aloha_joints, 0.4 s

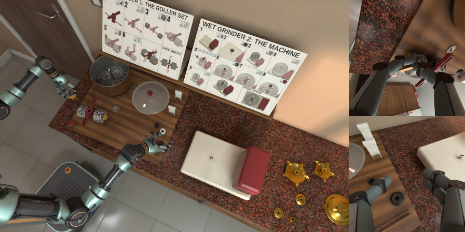R joints 11 35 83 21 -47 102, 636 -510 166, 73 -23 -65, -23 -97 8, 58, tips 0 -38 146, 12 37 146, -12 37 146. L joints 34 -3 62 24 -101 133, 570 118 114, -10 -43 -90, 63 -73 28, 5, tips 0 16 146, 12 7 141, -12 -20 146. Torso joints 780. Base. Camera 387 -738 1300, 32 21 -92, 55 -83 0
[0.599, -0.046, 1.082, 0.415, -1.761, 2.319, 0.04, 0.000, 0.016, 0.146, 0.012, 0.007, 0.141, -0.012, -0.020, 0.146, 0.189, 0.606, 1.442, 0.359, -0.815, 1.779, 0.46, 0.000, -0.038, 0.146, 0.012, 0.037, 0.146, -0.012, 0.037, 0.146, 0.780, 0.000, 0.000, 0.000]

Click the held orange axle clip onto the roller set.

[0.603, -0.047, 1.074, 0.413, -1.758, 2.318, 0.00, 0.000, -0.002, 0.138, 0.012, 0.008, 0.139, -0.012, 0.003, 0.137, 0.197, 0.603, 1.433, 0.360, -0.815, 1.772, 0.46, 0.000, -0.038, 0.146, 0.012, 0.037, 0.146, -0.012, 0.037, 0.147, 0.780, 0.008, -0.088, 0.159]
